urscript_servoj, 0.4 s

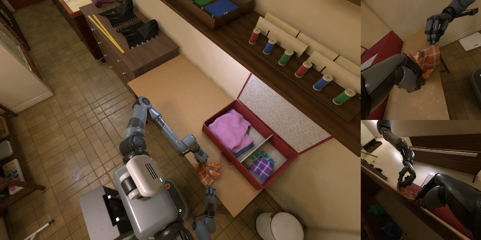R joints 19 68 -91 115 59 56 -25, 367 -101 18, 55 67 -49, 31 38 87, 0, tips 16 40 125, 24 51 125, 6 49 125, -13 40 64. L joints 42 68 -80 131 42 -36 22, 404 66 35, -3 0 -100, -45 89 1, 0, tips 18 -43 121, 24 -57 125, 6 -52 123, -14 -43 56. Torso joints 659. Base. Camera 132 -132 1218, 24 40 -88, 86 -51 0
servoj([0.3321, 1.1923, -1.5890, 2.0012, 1.0303, 0.9848, -0.4449]) # right
rq_move(255) # right
set_thumb([0.016, 0.040, 0.125]) # right
set_index([0.024, 0.051, 0.125]) # right
set_middle([0.006, 0.049, 0.125]) # right
set_ring([-0.013, 0.040, 0.064]) # right
servoj([0.7325, 1.1875, -1.3952, 2.2803, 0.7267, -0.6239, 0.3759]) # left
rq_move(255) # left
set_thumb([0.018, -0.043, 0.121]) # left
set_index([0.024, -0.057, 0.125]) # left
set_middle([0.006, -0.052, 0.123]) # left
set_ring([-0.014, -0.043, 0.056]) # left
set_torso([0.659])
set_base([0.000, 0.000, 0.0000])

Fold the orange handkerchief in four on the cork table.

servoj([0.3391, 1.2805, -1.5485, 2.1226, 1.0868, 0.9078, -0.4772]) # right
set_thumb([0.019, 0.060, 0.117]) # right
set_index([0.023, 0.040, 0.120]) # right
set_middle([0.006, 0.040, 0.120]) # right
set_ring([-0.013, 0.040, 0.059]) # right
servoj([0.7153, 1.2291, -1.3602, 2.3465, 0.6976, -0.6484, 0.4367]) # left
set_thumb([0.022, -0.069, 0.108]) # left
set_index([0.022, -0.036, 0.116]) # left
set_middle([0.006, -0.038, 0.115]) # left
set_ring([-0.013, -0.042, 0.057]) # left
set_base([0.000, 0.000, 0.0004])
